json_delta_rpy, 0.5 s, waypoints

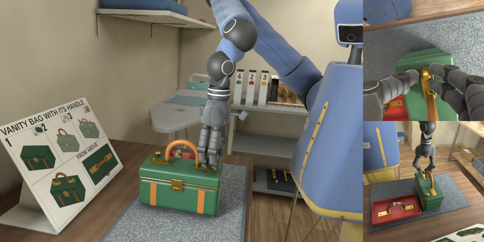R 486 253 164, 0 1 -100, 34 94 0, 15, tips 0 -19 176, 15 18 177, -15 19 178. Camera 497 1051 496, 10 -96 -27, -99 -12 5

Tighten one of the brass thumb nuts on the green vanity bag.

{"arm": {"position": {"x": 3.3, "y": 0.5, "z": -0.3}, "rotation": {"roll": -0.1, "pitch": -0.5, "yaw": 52.2}, "grip": 0.06, "thumb": {"thumb_x": 0.0, "thumb_y": 2.8, "thumb_z": 0.8}, "index": {"index_x": 0.0, "index_y": -2.7, "index_z": 0.8}, "middle": {"middle_x": 0.0, "middle_y": -4.3, "middle_z": 0.0}}}
